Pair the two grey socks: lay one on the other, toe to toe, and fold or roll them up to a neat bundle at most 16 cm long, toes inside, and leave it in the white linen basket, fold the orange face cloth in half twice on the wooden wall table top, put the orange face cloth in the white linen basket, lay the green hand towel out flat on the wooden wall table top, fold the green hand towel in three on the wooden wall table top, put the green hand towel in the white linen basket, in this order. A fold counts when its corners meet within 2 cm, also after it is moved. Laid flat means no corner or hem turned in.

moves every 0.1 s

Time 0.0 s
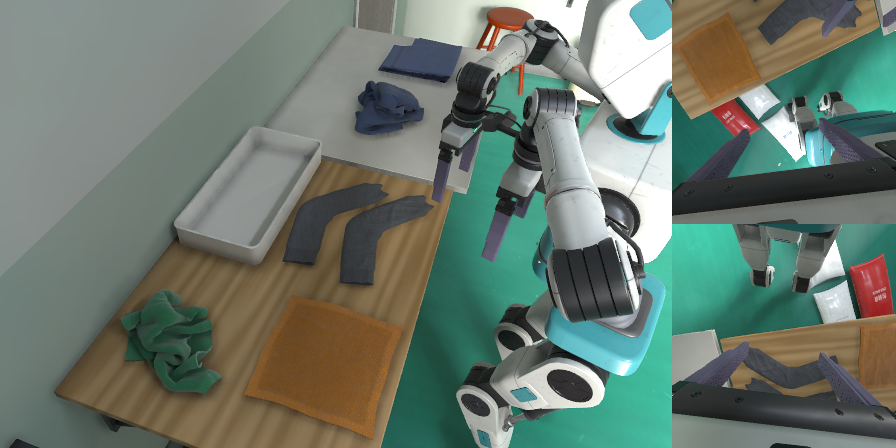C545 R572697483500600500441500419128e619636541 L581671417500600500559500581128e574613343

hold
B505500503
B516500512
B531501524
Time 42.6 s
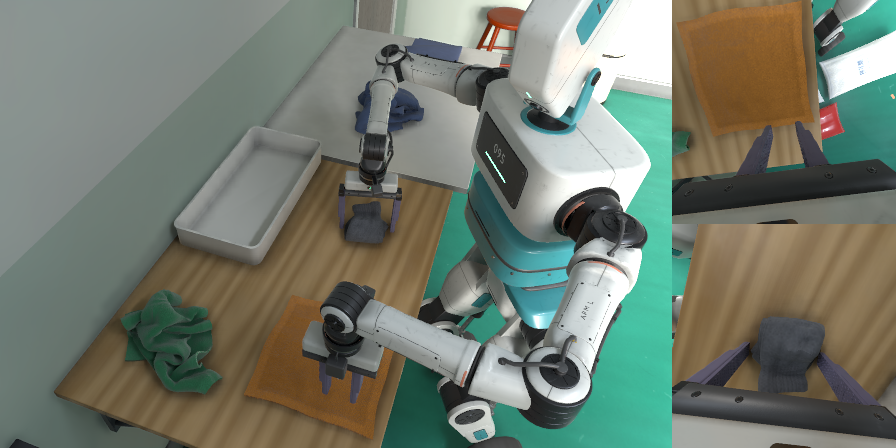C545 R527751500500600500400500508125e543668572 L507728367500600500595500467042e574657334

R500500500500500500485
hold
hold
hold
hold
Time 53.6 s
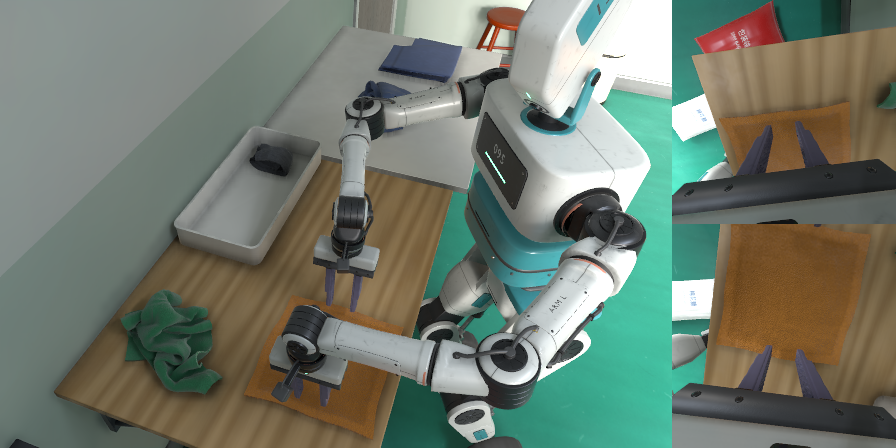C545 R509740425497600492405500530044e521669506 L494740372503600509405500532042e563664344

R505503485498504500500
hold
hold
R499500501500500500500
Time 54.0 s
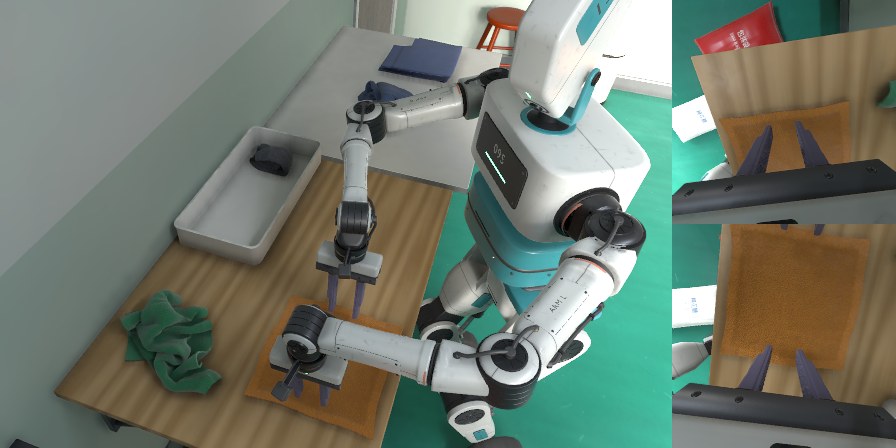C545 R510740423497599490405500532044e521669504 L494740372503600509405500532042e563664344

L500500500
R500501500 L500501500
R500507500 L499507501
R499513500 L499514501
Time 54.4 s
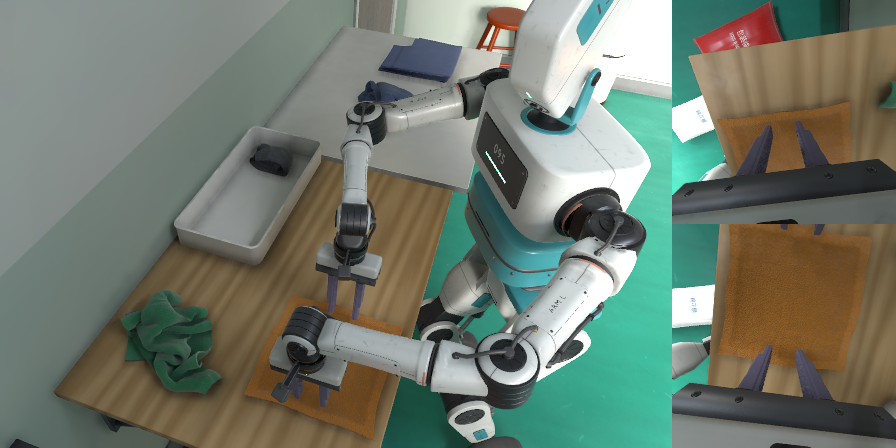C545 R510742423497599491405500532044e521670504 L493742372503600509405500532042e563665344

R499517501 L499517501
R500518501 L499518502
R500517501 L499517501
R499515500 L500515501
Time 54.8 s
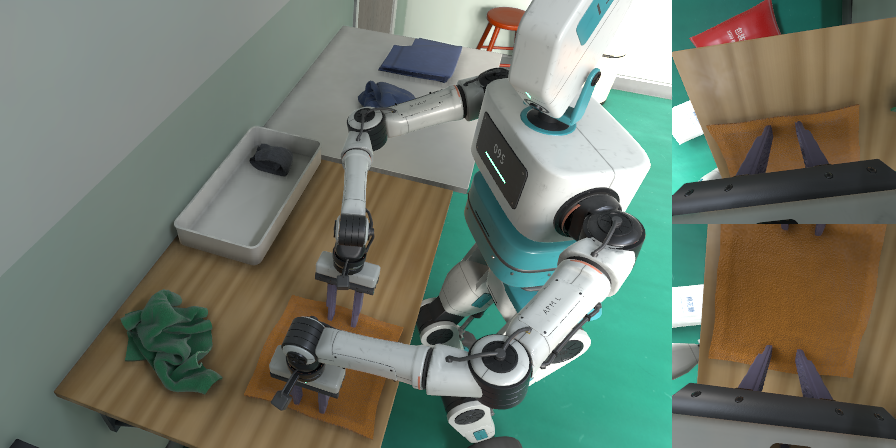C545 R510750423497599490405500532044e522674504 L493750373503600509405500532042e562668345

R499509500 L500509501
R499505500500500500497
R500505500500500500492 L500506501501500499493
hold
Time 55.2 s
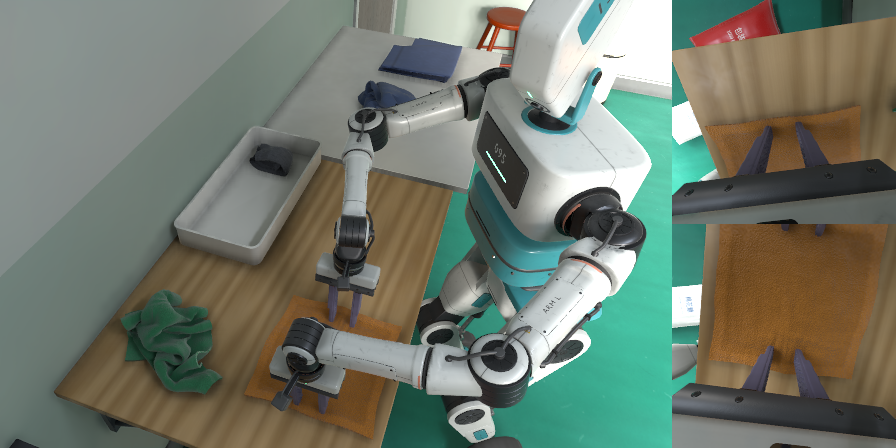C545 R510750423496599490405500532036e522674503 L493750373503600509405500532042e562669346

R499505501
R499505501500500500497 L500506501500500500504
L501506500500500500497
hold
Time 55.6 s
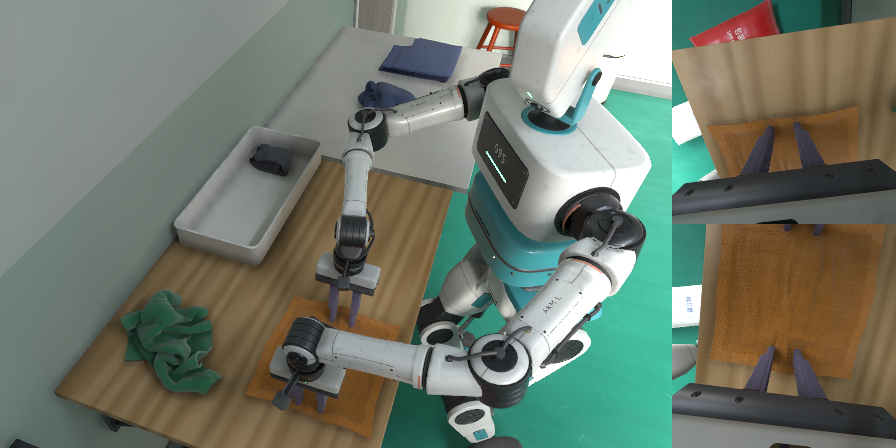C545 R510750423496599490405500532034e522674503 L493750373502600509405500532036e562669346

R499506501501501499495 L501506500501501499493
hold
R500506501500500500492 L501506500500500499490
L500506500500500500492
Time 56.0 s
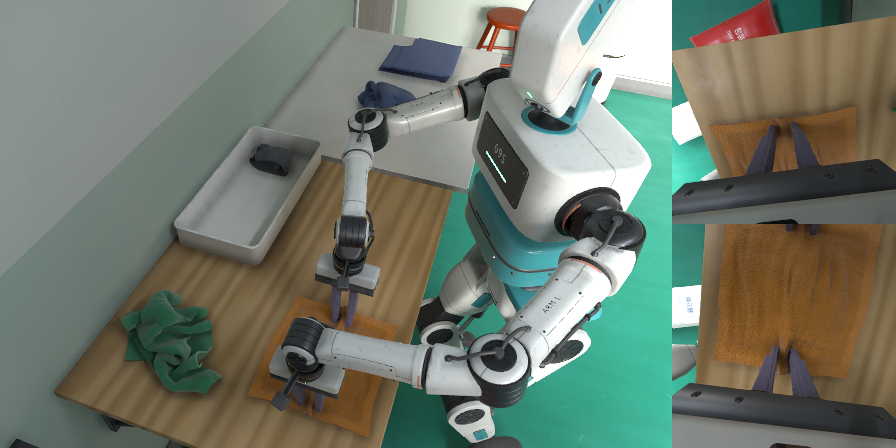C545 R510750423496599490405500532022e522674503 L493750373503600509405500532022e561669346

R500505501500500500490 L500506500501500500490
R500506501501500499490 L501506500501500499490
R500506501501500499494 L501506500500500499491
R500505501500500500494 L501506500500500500494
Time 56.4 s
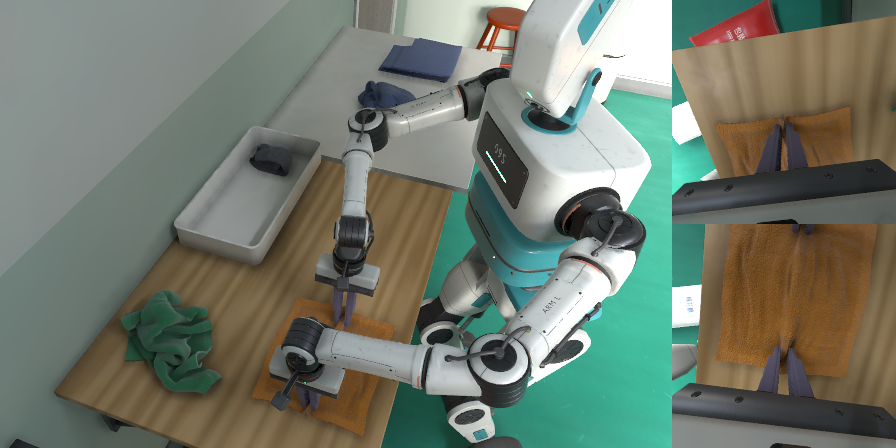C545 R510750423497599490405500532013e522674503 L493750373503600509405500532007e561669346

R500505501500500500494 L501506500500500500495
hold
hold
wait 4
R501493501 L503493500
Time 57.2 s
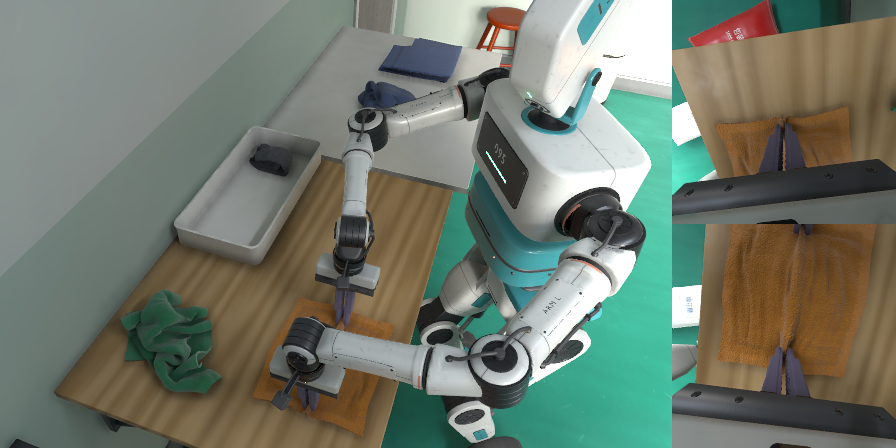C545 R510750423496599490405500532006e522674503 L493750373502600509405499532005e562669346

R502478501 L504479500
R503463501 L503463500
R504454501 L504453501
R504451501 L504451501
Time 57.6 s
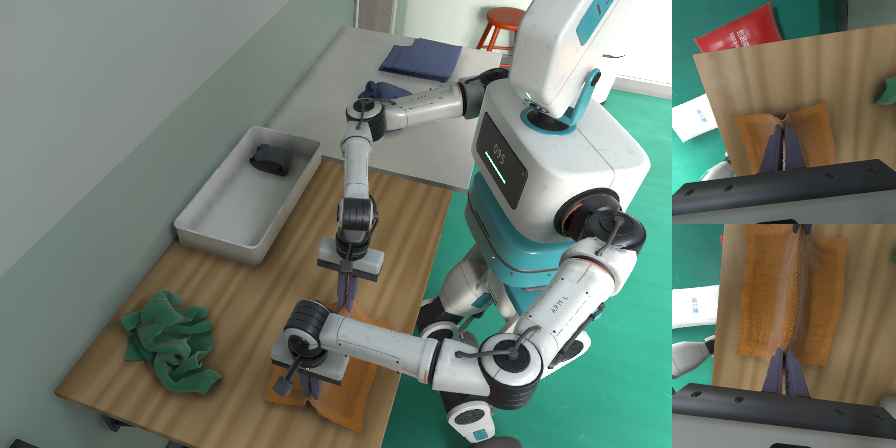C545 R511736423496599490405500532006e521667505 L494736373502600509405499532005e564662343

R505451502 L505452502
R509453506 L509453506
R513457513 L513457513
R521472526 L521471527e505486496
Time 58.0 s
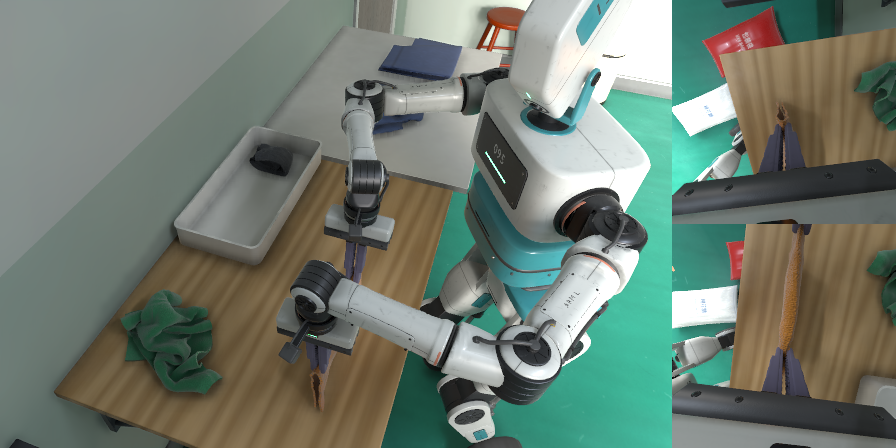C545 R515715426496599490405500532006e519657508 L498715376502600509405499532005e565654341

R527488538 L528488538e502492498
R529499544 L530500543e500498500
R526508542 L526508541501500499500
R511524529 L510522529
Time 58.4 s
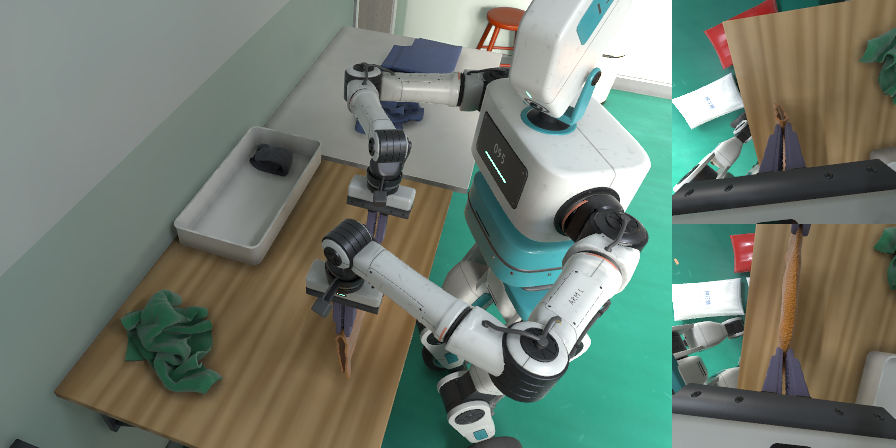C545 R526713444496599490405499532006e519657525 L510713394503600508405500532005e566652340

R493536516 L491535516
R480539510 L479539510
R473535510 L473535510
R470530511 L470530511
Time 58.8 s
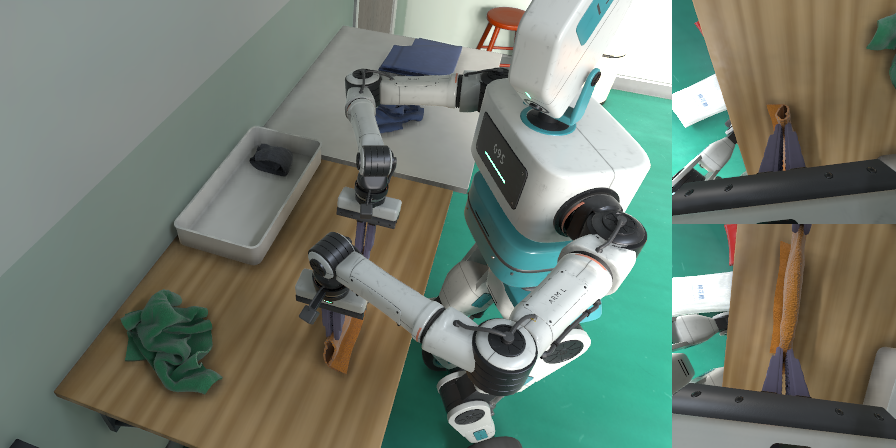C545 R519728450497600491405500532006e521665531 L503728400504599510405501532005e559659347

R469528511e503508508 L468528511
R469527511 L468527510
R469526511 L470526510
R471525511 L470525510
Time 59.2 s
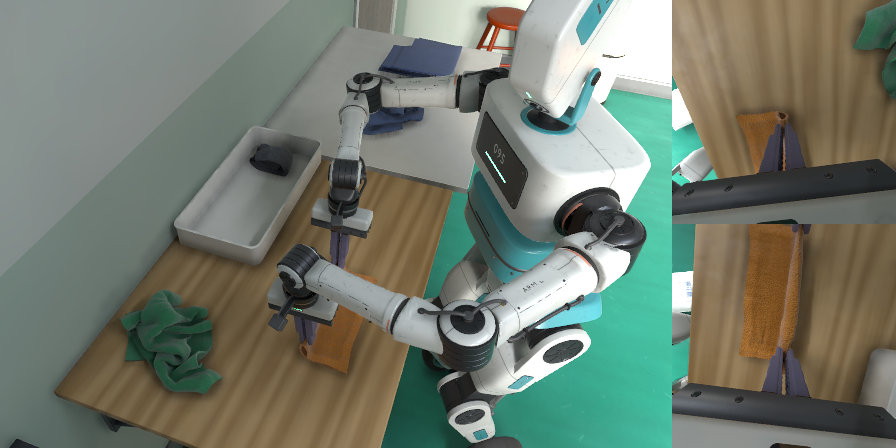C545 R505740455497600491405500532006e522669534 L489740404504599510405501532005e551665360

R473523510 L471523510
R475517509 L474518509
R479512507500500501513 L478512507500500501514
R488506504 L487505504
